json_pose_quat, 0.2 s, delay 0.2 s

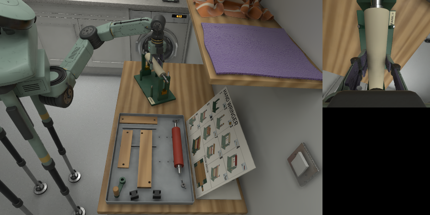R 751 140 177, 0 -1 -100, -100 -9 0, 43. Base. Camera 371 -829 890, 29 64 -71, 93 -35 7
{"arm": {"position": [0.751, 0.140, 0.177], "rotation": [0.003, 0.737, -0.676, 0.001], "gripper": 0.043}, "base": [0.000, 0.000, 0.000]}

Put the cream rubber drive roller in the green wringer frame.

{"arm": {"position": [0.750, 0.140, 0.134], "rotation": [0.002, 0.737, -0.676, 0.001], "gripper": 0.034}}
